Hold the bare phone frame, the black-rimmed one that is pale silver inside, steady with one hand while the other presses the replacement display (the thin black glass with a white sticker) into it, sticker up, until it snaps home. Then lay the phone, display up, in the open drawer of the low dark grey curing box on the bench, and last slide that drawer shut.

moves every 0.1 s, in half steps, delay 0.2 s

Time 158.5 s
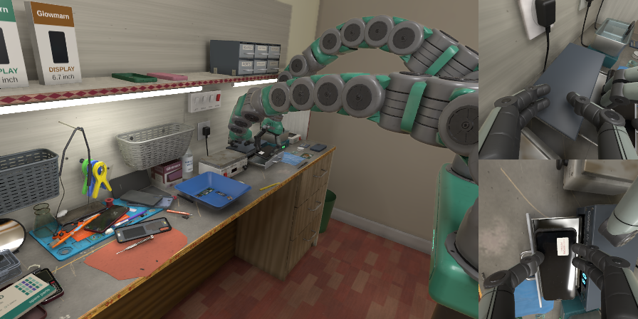C522 R534610548480597512416477550042t500470645i512528646m488528646e581498509 L508604553505562578600500493023t500521646i512480647m488480646e537535451

R509502496
R500502500 Lm500498501
R492502503 L502512499
R488502507 Lm500497501
R487502510
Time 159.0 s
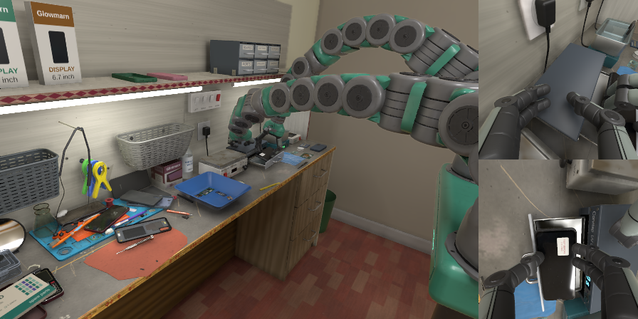C522 R535611547479597512417476550042t500470645i512529647m488529647e582498509 L507604553505562578600501493023t500521646i512480647m488482646e537535451

R489506508 Lm500496502
R494512505
R498518501 Lm500495502
R502518499
R502514499 Lm500495502
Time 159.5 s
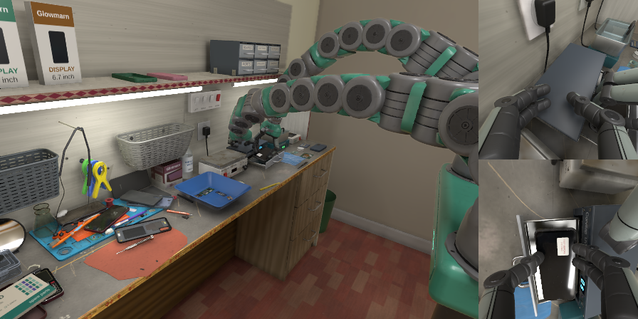C522 R532613549479597512417476550042t500470645i512529647m488528647e580501510 L508604553505562578600501493023t500521646i512480647m488482646e537536451

L500512497m500494503
hold
hold
hold
hold
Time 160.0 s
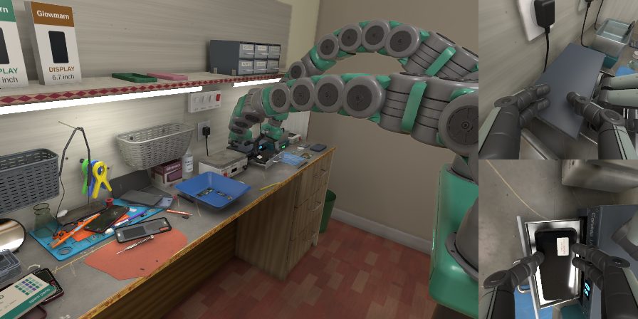C522 R533614549478597512417475550041t500470645i512528647m488528647e580502510 L508604553505562579600501493023t500521646i512480647m488481647e537535451

Lm500495502
hold
Lm500495501
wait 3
Lm500495502
hold
hold
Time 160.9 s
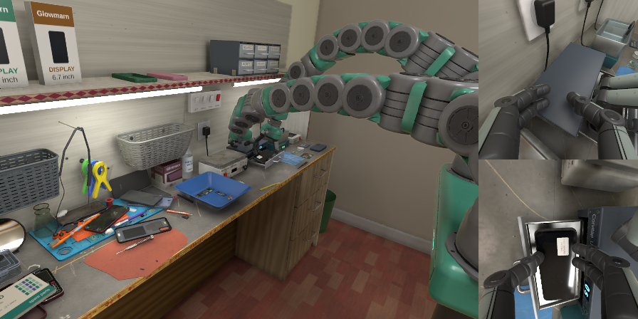C522 R533615549479597512417476550041t500470645i512528647m488528647e580502510 L508604553505562579600501493024t500521646i512480647m488480647e537535451

hold
R499502498t500521494i500484496m500485496
Rt500509498i500494499m500494499
Rt500498500i500503500m500503500
Rt500496500i500504500m500505500 L500514497499500498500
Rt500495500i500505500
Rt500494500i500506500m500506500
Ri500507500m500507500 Lm500496501
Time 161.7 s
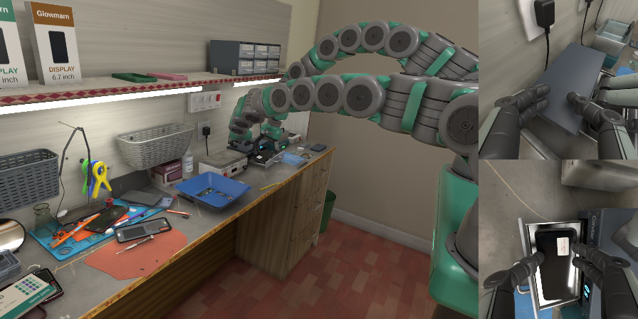C522 R533615549479597512417476550042t500470645i512529647m488529647e580502510 L508604553505561579600501493024t500521646i512480647m488479647e537535451

Rt500493501m500508500
Rt500492501i500508500
R497502500t500491501i500509500m500509500
Rt500490501m500510500 Lm500496502
Ri500510500m500511500
Rt500489501i500511501m500512500
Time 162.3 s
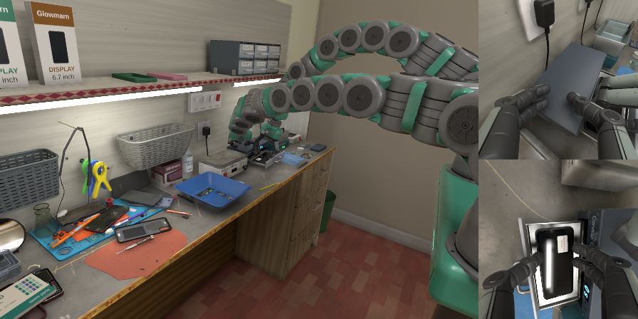C522 R533615549479597512417475550042t500470645i512529646m488528646e580502510 L508604553505561579600501493024t500521646i512480647m488479646e537536451

Rt500488501i500512501m500513500
Rt500487501m500514500 Lm500497502
Rt500486501i500512501
Rt500485501i500512500m500515501
Ri500513500
Rt500484501m500516501 Lm500497501
Rt500483501i500513500m500516501
Rt500482501i500513500m500517500
Rt500482501m500517500
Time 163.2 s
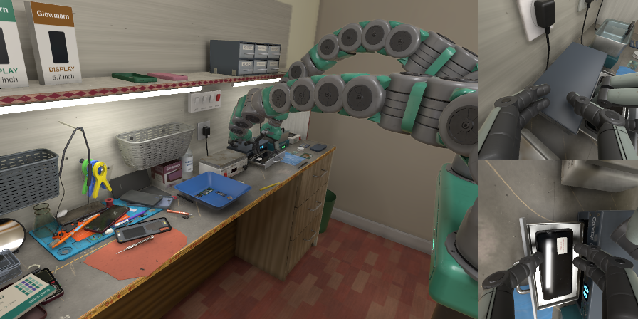C522 R533614549478597513417475550044t500470645i512532646m488530646e580502510 L508604553505561579600501493024t500521646i512480647m488480647e537535451

Rt500482501
R499508498t500482501i500510501
R499496498i500509501m500514501
R500480497498500497500
R509470496496500495500t500487500m500511500
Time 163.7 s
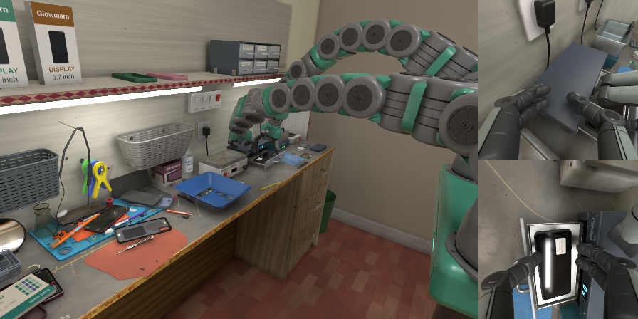C522 R533613549478597513417475550052t500466645i512536647m488535646e581501510 L508604553505561579600501493024t500521646i512480647m488480647e537535451

R524468492496500495500t500507499i500495499m500496499 Lm500497501
R555480483496500491500t500522497i500484498m500483498
R585494476492500486500t500532493i500477496m500475496
R604506469490500483500t500498500i500500501m500501500 Lm500496502
R610510467490500483500t500492502i500502501m500502501
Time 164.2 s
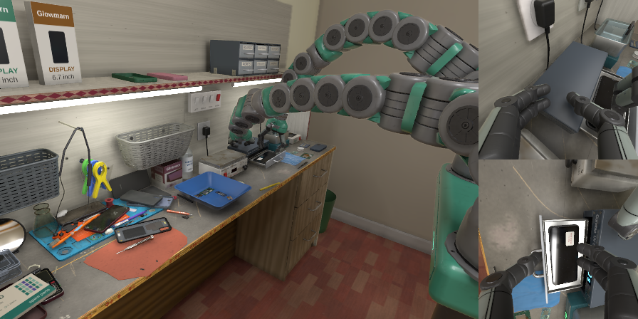C522 R544607546485598509416482550035t500476643i512528645m488528645e586493509 L508604553505561579600501493023t500521646i512480647m488481646e537536451

R589522475492500486500t500486504i500508502m500508502 Lm500495502
R561542484492500489500t500494501i500503500
R528552494494500492500 Lm500494502
R504550502
R495530504
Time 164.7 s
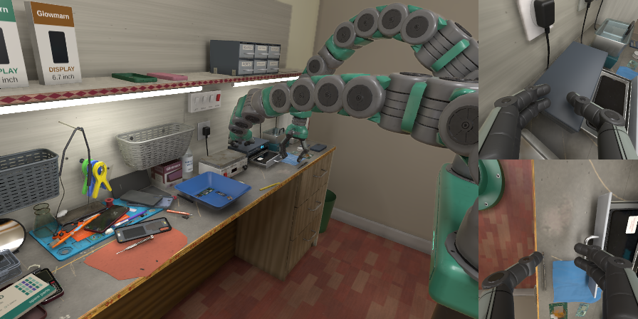C522 R564615540495600502414495551049t500466646i512532647m488532647e592494512 L508604553505561579600501493023t500521646i512480647m488481646e537536451

R496512501 Lm500493502
hold
hold
Lm500494503
hold
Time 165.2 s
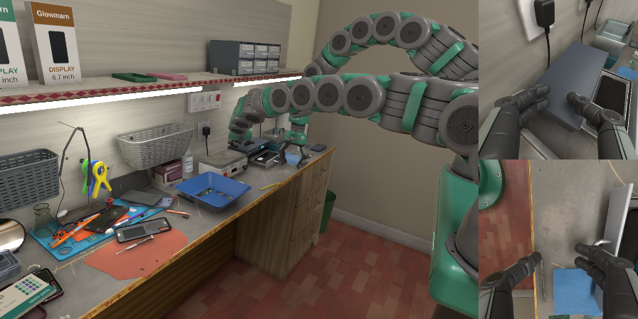C522 R563619540496600502414495551050t500466645i512533647m488532647e591498513 L508604553505561579600501493024t500521646i512480647m488480646e537535451

hold
Lm500494502
hold
hold
hold
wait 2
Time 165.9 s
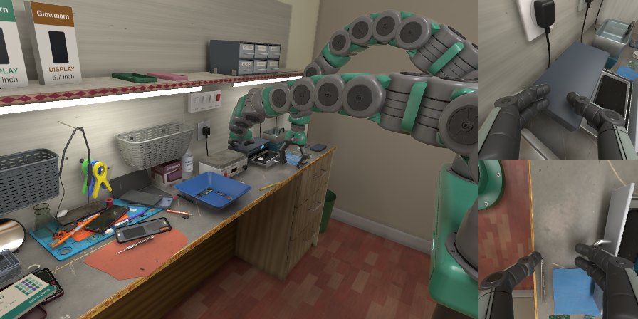C522 R563619540496600502414495551050t500466645i512533647m488532647e591498513 L508604553505561579600501493024t500521646i512480647m488479647e537535451

hold
hold
hold
Lm500495501
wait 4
Lm500495502
hold
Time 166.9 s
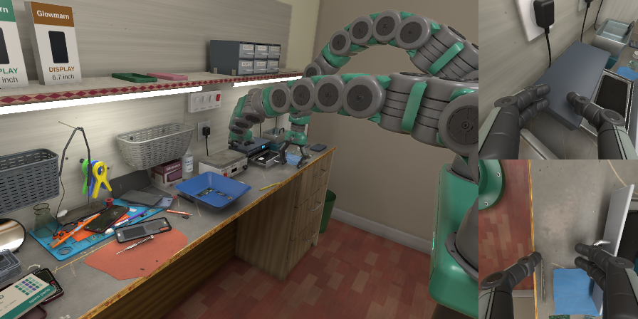C522 R563619540496600502414495551050t500466645i512533647m488532647e591498513 L508604553505561579600501493024t500521646i512480647m488480646e537536451

hold
hold
hold
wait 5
Lm500494503
hold
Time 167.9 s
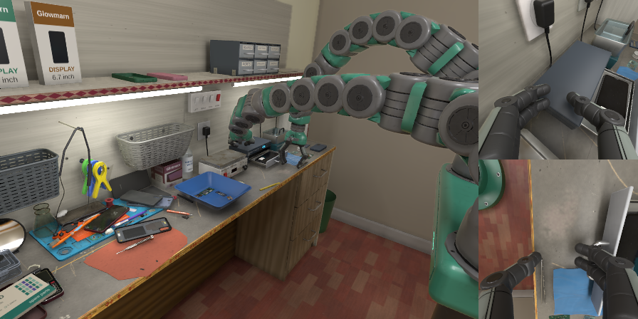C522 R563619540496600502414495551050t500466645i512533647m488532647e591498513 L508604553505561579600501493024t500521646i512480647m488480646e537536451

hold
hold
hold
Lm500494502
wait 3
Lm500496501
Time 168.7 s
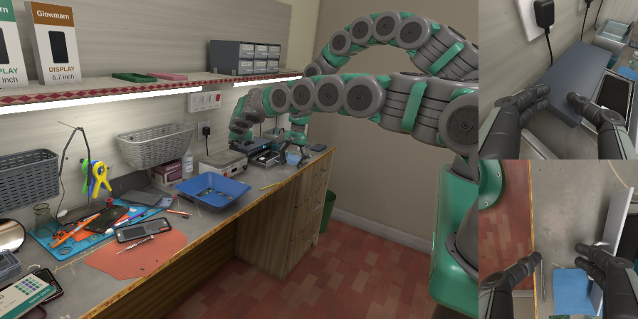C522 R563619540496600502414495551050t500466645i512533647m488532647e591498513 L508604553505561579600501493024t500521646i512480647m488480647e537536451

Lm500500499
L500498500m500502499
R502500503500504500500 L500490500m500503499
R502500506500506500500 L502482503500502500500m500504499
R502500506500508500500 L511484522504510499500m500504499
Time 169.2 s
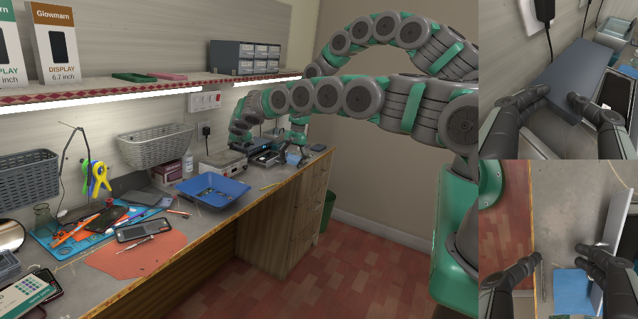C522 R563619541496600502414495552050t500466645i512533647m488532647e591498513 L508605553505562578600500493026t500521646i512480647m488475648e537536451

R502500506500508500500 L519492538509516498500
R504500505500508500500 L515504529509512498500
R500500507500508500500 L506510511
R488500514 L501516502
R476500521 L500514500
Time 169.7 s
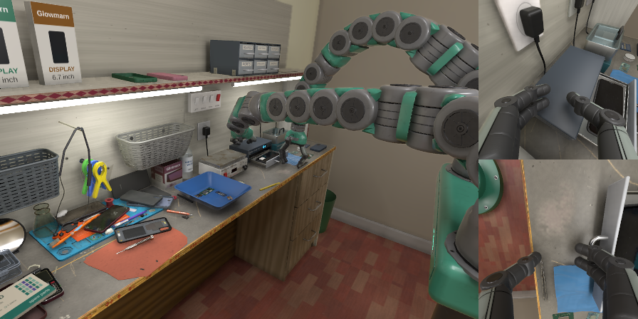C522 R564619542496600503418495558050t500466645i512533647m488532647e591498513 L511603559513559580599500485024t500521646i512480647m488479647e536544452

R462502529
R452504536i500511502m500510502
R449502539i500514503m500514503
R451504537i500517503m500516503
R454504535i500519503m500518503
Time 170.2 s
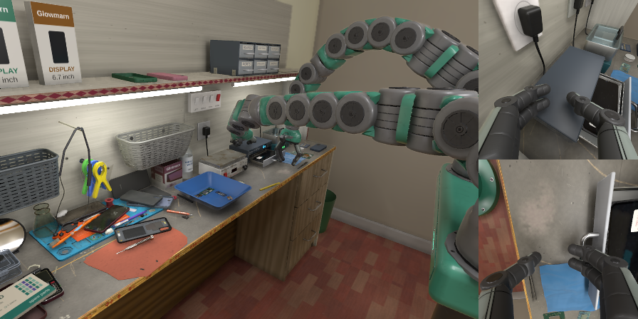C522 R556619548496600502419495559039t500466645i512522644m488522645e587502516 L511604559512558581599500485024t500521646i512480647m488480646e536545452

R461506527i500520503m500520502
R468506521i500520502m500520502
R479506516i500520502m500519502
R486504508i500519501m500518501
R489504506i500518501m500517501
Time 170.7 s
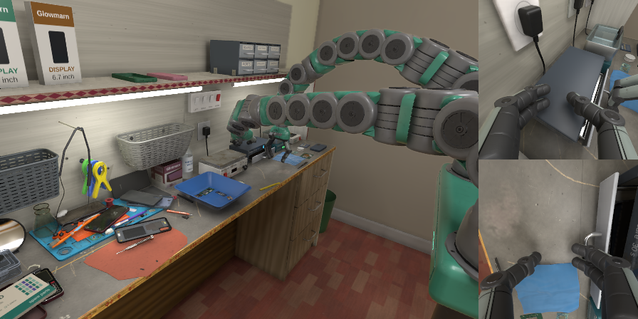C522 R548619555496600503419495559047t500466645i512529646m488530646e583507518 L511604559512558581599501485024t500521646i512480647m488480646e536545452

R489504506
R489504506
R489504506
R489504506
R488504507i500513500m500512500 Lm500499501
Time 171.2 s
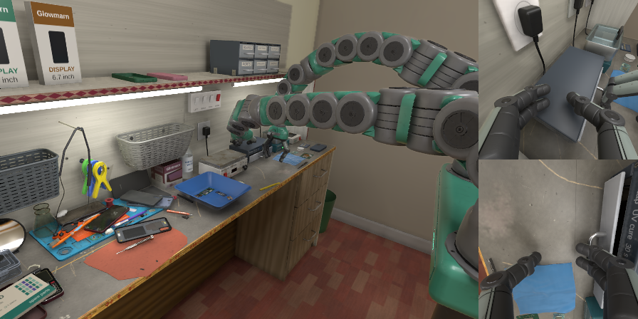C522 R546619555496600503419495559052t500466645i512534647m488535647e582508519 L511604559512558581599501485024t500521646i512480647m488480646e536545452

hold
R488504507m500511500
R488504507i500513501
Rm500512501
R489504506
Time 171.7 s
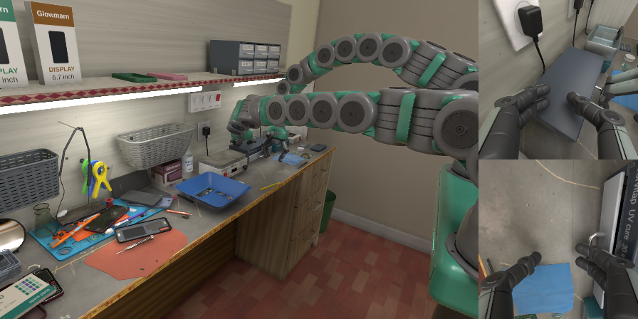C522 R545619556496600503419495559050t500466645i512532646m488533646e582508519 L511604559512558581599501485024t500521646i512480647m488480646e536545452

hold
hold
R510500493t500498500i500519501m500518501 L502488499t500503500i500497500m500497501
R527492479t500492500i500527500m500525500 L502468493t500508500i500491500m500490501
R536478475t500488500i500528497m500526498 L501464474497496500500t500513500i500486500m500485500e516436491
R540468477i500511498m500507499 L505472454496492501500t500515500i500484500m500485499e524418482
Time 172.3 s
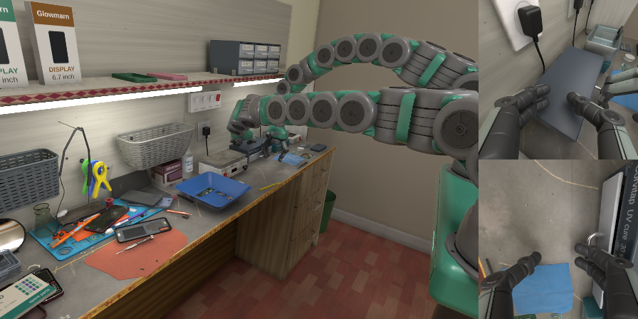C522 R547619555495600503419494559059t500465645i512541648m488541647e583506518 L511602558512558581599500485026t500523646i512479647m488478647e536541452

R540458483i500494500m500494500 L509478443493490500500m500490499
R541456481i500487501m500489501 L510488430491488502500
R542454483i500489501m500491500 L512496423490486500500
R536454488i500494500 L514498416488486501500
R532464486 L513498405488484501500
